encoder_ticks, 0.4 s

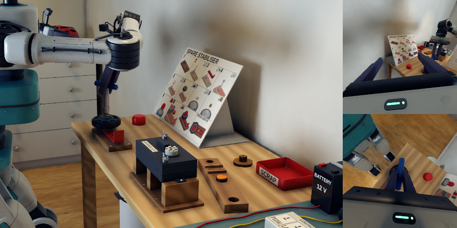R joints 87 19 -80 99 -72 83 -47, 355 45 163, -27 31 -91, 80 60 -2, 20. L joints -40 35 71 122 -54 71 -38, 336 410 270, 80 -58 -17, -53 -81 24, 128. Torso joints 317. Base. Camera 122 -1586 560, 26 92 -28, 96 -27 2
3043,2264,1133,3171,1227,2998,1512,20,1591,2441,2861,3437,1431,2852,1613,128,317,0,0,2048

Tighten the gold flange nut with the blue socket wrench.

3039,2277,1133,3193,1214,2983,1517,0,1591,2441,2862,3438,1431,2852,1613,128,317,0,0,2048
